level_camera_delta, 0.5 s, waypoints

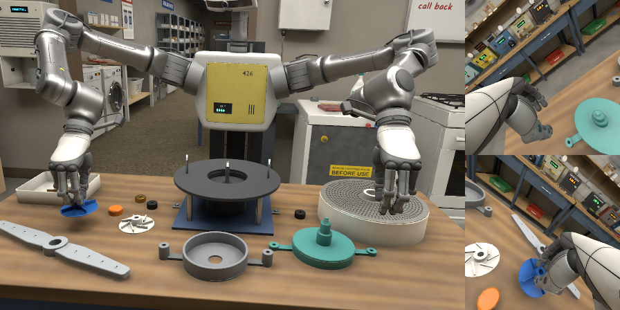R -342 353 727, 0 100 0, -7 0 -100, 16, tips 15 32 134, 26 63 136, 7 65 135, -11 46 60. L 305 284 614, 0 100 0, 6 0 100, 38, tips 14 -23 134, 26 -78 136, 7 -78 135, -11 -43 71. Base. Camera 1245, 1 31 95, 100 -4 0

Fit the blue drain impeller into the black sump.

R559429518500500500485t501514496i499493497m499493497r500499501 L500500500500500500500t500500500i501500500m500500500r500500500 B500500500
